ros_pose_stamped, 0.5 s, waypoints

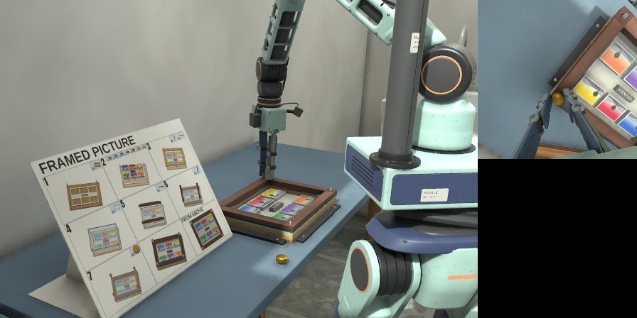R 433 268 63, 0 0 -100, -96 -27 0, 28. Base. Camera -940 536 516, 95 -13 -29, -13 -99 2
pose: {position: {x: 0.4325, y: 0.2681, z: 0.0625}, orientation: {x: -0.797, y: 0.604, z: 0.000, w: 0.000}}
gripper: {position: 0.0279}
base: {forward: 0.0000, left: 0.0000, turn_left: 0.000}

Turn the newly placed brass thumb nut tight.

pose: {position: {x: 0.4327, y: 0.2686, z: 0.0706}, orientation: {x: -0.799, y: 0.602, z: 0.000, w: 0.000}}
gripper: {position: 0.0315}
base: {forward: 0.0001, left: 0.0000, turn_left: 0.000}
